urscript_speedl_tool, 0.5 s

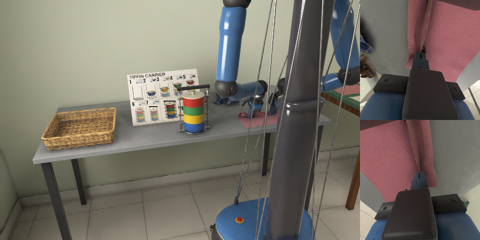R 518 689 1565, -9 90 43, -17 -44 88, 2. L 382 688 1537, -9 90 43, 18 44 -88, 2. Base. Camera 715, -2 42 91, 100 4 0

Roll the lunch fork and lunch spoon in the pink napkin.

speedl(in_tool([0.000, 0.000, 0.001, 0.00, -0.01, -0.01]), a=5) # right
rq_move(210) # right
speedl(in_tool([0.000, -0.001, 0.000, 0.00, 0.00, 0.00]), a=5) # left
rq_move(212) # left
set_base([0.000, 0.000, 0.000])
